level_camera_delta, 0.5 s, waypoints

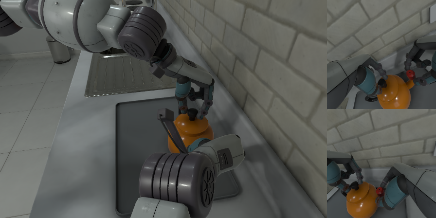R 99 402 356, -13 71 69, 98 0 18, 19, tips 21 31 153, 23 86 154, 8 54 93. L 77 370 466, 3 100 0, -95 3 -30, 2, tips 5 -41 153, 41 -72 155, 9 -56 87. Camera 520, -1 62 79, 100 1 0

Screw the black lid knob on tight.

R501500500500499500499t500500500i500500500m500500500 L501500501500500499516t520510500i482489500m500500500
